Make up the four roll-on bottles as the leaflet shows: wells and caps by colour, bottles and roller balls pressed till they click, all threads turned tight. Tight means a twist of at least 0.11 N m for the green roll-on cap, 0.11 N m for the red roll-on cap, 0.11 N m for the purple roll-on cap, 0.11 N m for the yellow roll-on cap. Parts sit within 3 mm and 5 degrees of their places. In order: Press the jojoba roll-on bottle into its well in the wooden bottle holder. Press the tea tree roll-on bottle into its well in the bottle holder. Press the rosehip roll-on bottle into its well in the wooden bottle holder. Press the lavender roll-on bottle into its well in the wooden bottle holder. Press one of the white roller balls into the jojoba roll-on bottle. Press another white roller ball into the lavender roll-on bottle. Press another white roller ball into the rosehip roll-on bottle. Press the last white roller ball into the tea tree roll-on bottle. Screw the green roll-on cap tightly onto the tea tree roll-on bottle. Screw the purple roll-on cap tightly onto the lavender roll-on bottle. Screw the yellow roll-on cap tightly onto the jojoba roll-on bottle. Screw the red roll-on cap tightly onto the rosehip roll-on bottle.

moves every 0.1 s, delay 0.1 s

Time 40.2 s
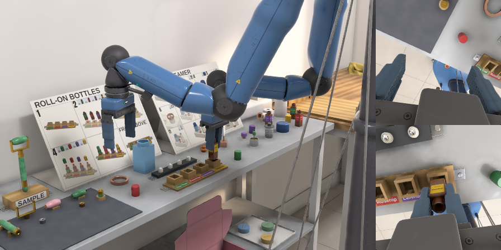C517 R515649654494600506568500573023e598591653 L447617585500600500545500589094e521584566

R500510499
R501510499
R501510500
R500509500
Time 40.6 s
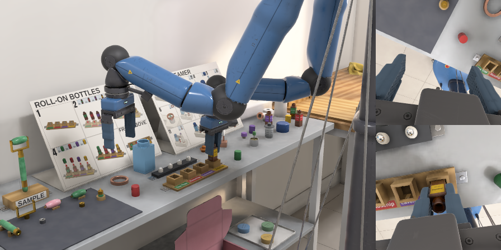C517 R515654654494600506568500573023e599591653 L447617585500600500545500589094e521584566

R500509500
R500508500
R501510500
R500512500
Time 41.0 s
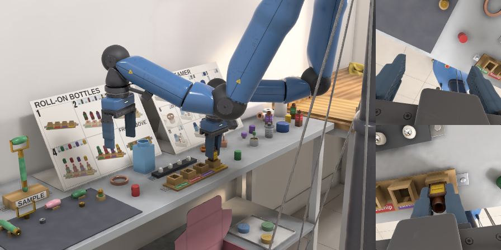C517 R515655654494600506568500573023e598591653 L448617585500600500545500589094e521583566

hold
hold
R500509500
R501505500
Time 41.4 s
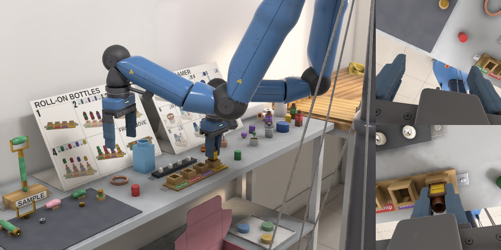C517 R515655654494600506568500573023e598591653 L448617585500600500545500589094e521584566

R501502500
R500500500
R500499500
hold
hold
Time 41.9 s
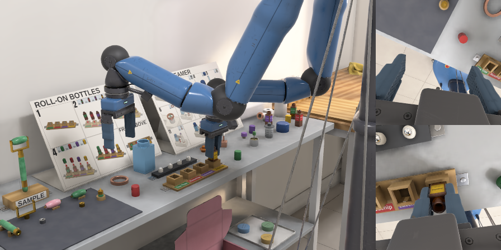C517 R515655654494600506568500573023e598591653 L447617585500600500545500589094e521584566

hold
R500499500500500500533
hold
hold
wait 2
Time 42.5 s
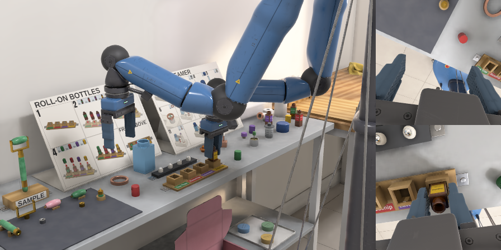C517 R515655654493600506568500573045e598591653 L447617585500600500545500589094e521584566

hold
R501499500
R501494500
R500487500
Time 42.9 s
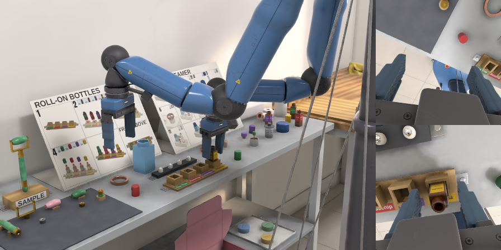C517 R515654654494600506568500573056e599591653 L447617585500600500545500589094e521584566

R501478501
R504473503
R511471513500499500500
R519472524500498500500
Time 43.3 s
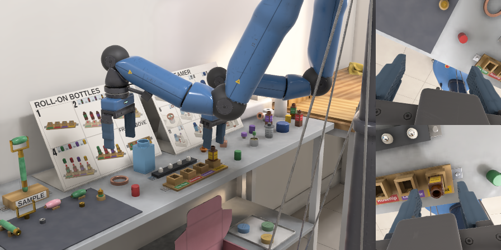C517 R517643656493600506567500574056e601591653 L447617585500600500545500589094e521584566

R527474534500498500500
R533478541500497500500
R535482545500497501500
R535486546500497501500
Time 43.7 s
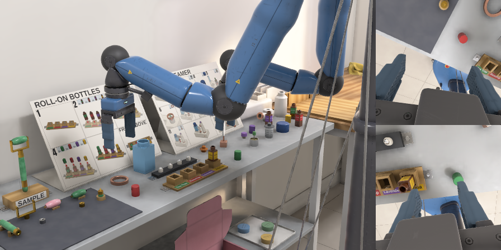C517 R530633673492600505564502576056e611591652 L447617586500600500545500589094e521584566

R535490546500497500500
R535494547501496500500
R534497548501496501500
R534500549500497501500
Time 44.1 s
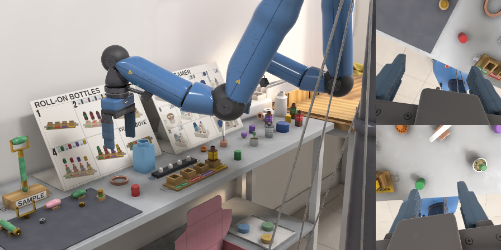C517 R545629693490599504560503580056e615591646 L447617585500600500545500589094e521584566

R535502549500497501500
R535503549501496500500
R536503547501496501500
R538502546501497501500
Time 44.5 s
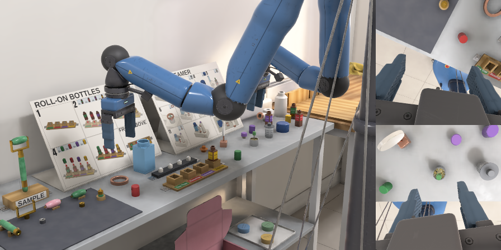C517 R561630714487599503555505583056e609591647 L447617585500600500545500589094e521584566

R540501545501497501500
R540499545502497501500
R541498545502497502500
R541498545502497502500
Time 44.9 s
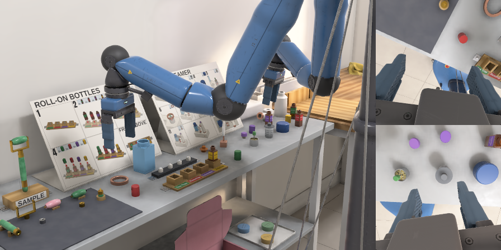C517 R578630733484599503551505586056e604591656 L447617585500600500545500589094e521584566

R540499546502497501500
R538501547502496501500
R535504549502496501500
R532506551503496502500
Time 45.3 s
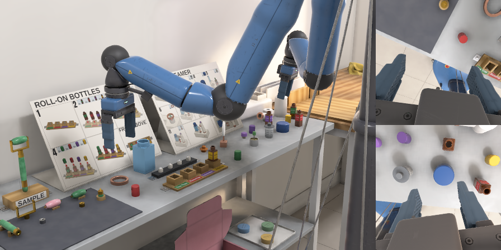C517 R594630753481598505546505589056e605589672 L447617585500600500545500589094e521584566

R528510552503495502500
R525514553503495501500
R522517552503495501500
R518520550503495501500
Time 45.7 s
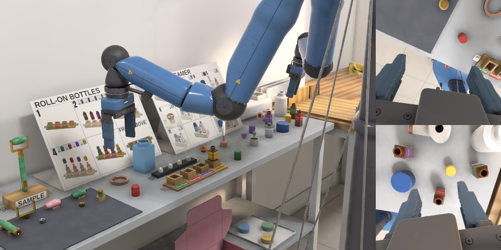C517 R605636775478597506539503592056e609583692 L447617585500600500545500589094e521584566

R514521542503496500500
R509519531503497500500
R505515519
R502511509
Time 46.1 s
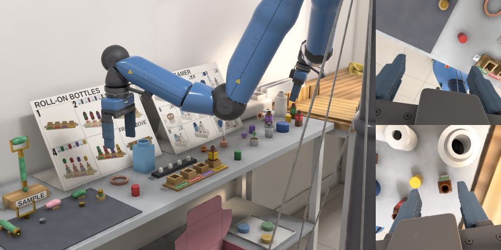C517 R610644789476597508535501594056e612574707 L447617586500600500545500589094e521584566

R501506503
hold
hold
hold
hold
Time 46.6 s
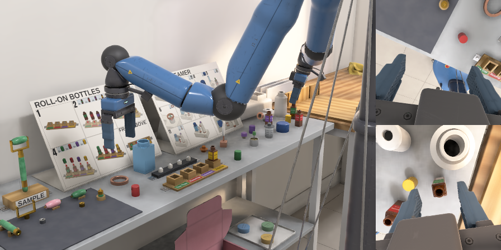C517 R610646790477597509535500594056e613573708 L447617585500600500545500589094e521584566

R500502500
R500504500
R499505500
R499505500
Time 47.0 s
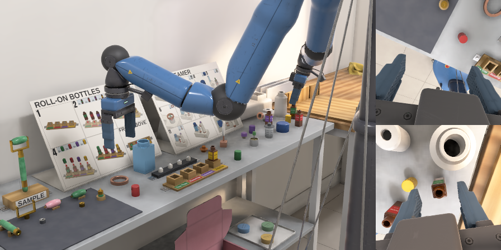C517 R610648790477597508535500594056e613573708 L447617585500600500545500589094e521584566

R500505501
R500506500500501500500
R500506500
R500506500
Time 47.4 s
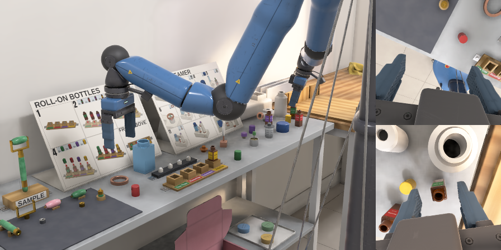C517 R610650790477597509536500593056e613572709 L447617586500600500545500589094e521584566

R500505500
R500505500500501500500
R500505500
R500505500
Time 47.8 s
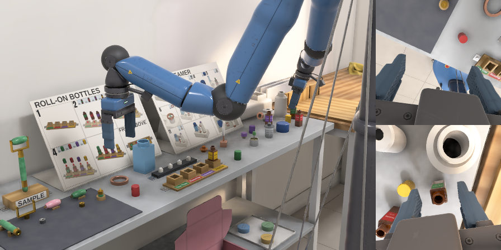C517 R610653790477597509536500593056e613571710 L447617585500600500545500589094e521584566

R500505500
R500505500
R500505499
R500505500
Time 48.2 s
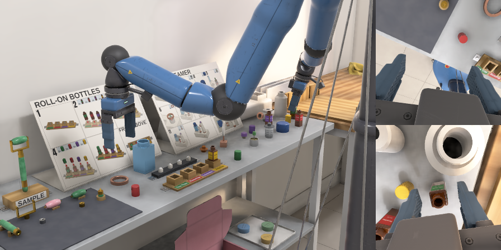C517 R610655790477597509536500593056e613571711 L447617586500600500545500589094e521584566

R500505500
R500505500
R500505500
R501503500
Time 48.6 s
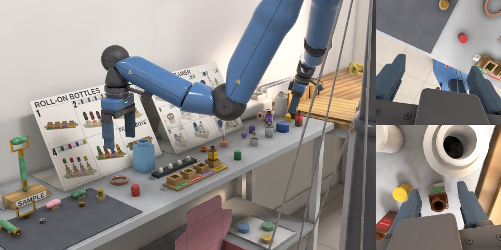C517 R609658790477597509536500593056e613569712 L447617585500600500545500589094e521584566

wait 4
R500500500500500500460
R500500500500500500460
R500499500500500500460
hold
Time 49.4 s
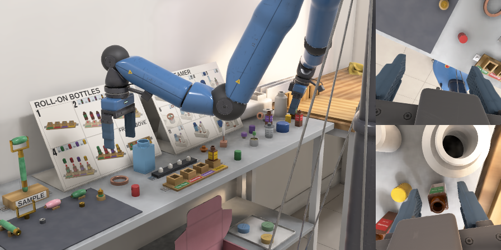C517 R610658790477597509536500593056e613569712 L447617586500600500545500589094e521584566

hold
R500500500500500500460
R500500500500500500468
hold
